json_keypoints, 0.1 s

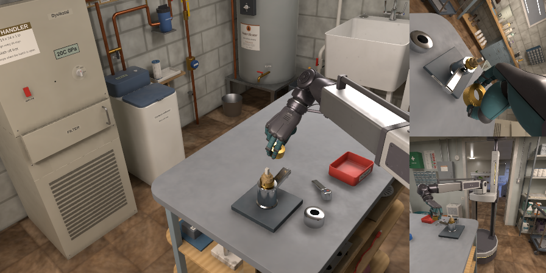R 734 -109 1027, 31 5 -95, -19 98 -1, 43, tips 14 18 122, 24 76 123, 7 77 123, -8 29 64, -17 31 57. Camera 75 590 1678, 71 -47 -53, -59 -80 -9
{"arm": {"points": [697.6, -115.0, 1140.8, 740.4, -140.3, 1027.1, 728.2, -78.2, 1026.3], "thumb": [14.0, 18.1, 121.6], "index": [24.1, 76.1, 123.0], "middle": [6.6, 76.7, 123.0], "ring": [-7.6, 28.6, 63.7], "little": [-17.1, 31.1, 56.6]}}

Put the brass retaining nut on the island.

{"arm": {"points": [722.4, -148.4, 1100.3, 757.4, -173.0, 985.6, 756.4, -124.2, 985.2], "thumb": [15.2, 35.3, 117.6], "index": [22.9, 67.1, 122.2], "middle": [6.5, 65.7, 120.1], "ring": [-7.8, 28.4, 62.9], "little": [-16.7, 31.1, 57.4]}}
